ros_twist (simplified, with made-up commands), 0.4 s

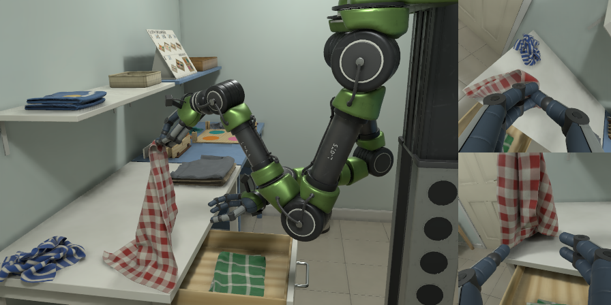R 459 31 955, 92 27 -26, 28 -96 0, 70, tips 0 -44 146, 12 43 146, -12 43 147. L 584 78 1187, 71 -1 -71, 45 -77 46, 0, tips 0 4 145, 12 -4 147, -12 -4 147. Base. Camera 179 1081 1451, 21 -94 -28, -98 -21 -3

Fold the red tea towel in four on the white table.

right_twist: {linear: {x: 0.001, y: 0.007, z: 0.012}, angular: {x: 0.03, y: -0.11, z: 0.03}}
right_gripper: {position: 0.070}
right_thumb: {thumb_x: 0.000, thumb_y: 0.000, thumb_z: 0.000}
right_index: {index_x: 0.000, index_y: 0.000, index_z: 0.000}
right_middle: {middle_x: 0.000, middle_y: 0.000, middle_z: 0.000}
left_twist: {linear: {x: 0.000, y: 0.000, z: 0.000}, angular: {x: 0.00, y: 0.00, z: 0.00}}
left_gripper: {position: 0.000}
left_thumb: {thumb_x: 0.000, thumb_y: 0.000, thumb_z: 0.000}
left_index: {index_x: 0.000, index_y: 0.000, index_z: 0.000}
left_middle: {middle_x: 0.000, middle_y: 0.000, middle_z: 0.000}
cmd_vel: {linear: {x: 0.000, y: 0.000}, angular: {z: 0.000}}
